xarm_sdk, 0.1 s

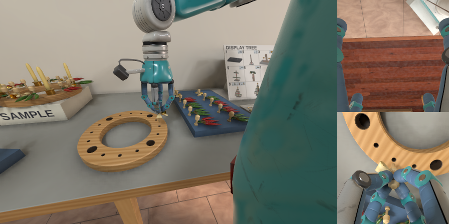R 331 -288 91, -1 0 -100, 53 -85 0, 8, tips 0 -9 123, 11 0 123, 0 12 123, -11 0 123. L 303 347 339, 0 0 -100, 0 -100 0, 126, tips 0 73 123, 73 0 123, 0 -73 123, -73 0 123. Base. Head -53 29. Camera 132 -72 235, 53 -70 -48, -80 -61 0
right.set_servo_cartesian([331.1, -288.3, 91.2, -179.8, 0.7, 31.7])
right.set_gripper_position(53)
right.move_thumb(0.0, -9.1, 122.7)
right.move_index(10.7, 0.0, 122.7)
right.move_middle(0.0, 12.2, 123.1)
right.move_ring(-10.9, 0.0, 122.8)
left.set_servo_cartesian([303.4, 346.7, 338.6, 180.0, 0.1, 0.0])
left.set_gripper_position(850)
left.move_thumb(0.0, 72.7, 123.1)
left.move_index(72.8, 0.0, 123.1)
left.move_middle(0.0, -72.8, 123.1)
left.move_ring(-72.8, 0.0, 123.1)
base.move(0.0, 0.0, 0.0)
head.move(-52.7, 28.6)

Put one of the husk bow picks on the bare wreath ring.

right.set_servo_cartesian([331.4, -287.7, 77.1, -179.8, 0.2, 31.3])
right.set_gripper_position(0)
right.move_thumb(0.0, 3.9, 114.8)
right.move_index(-5.3, 1.0, 113.6)
right.move_middle(0.0, -7.7, 111.1)
right.move_ring(5.1, 1.0, 113.7)
left.set_servo_cartesian([303.5, 346.5, 338.6, 180.0, 0.1, 0.0])
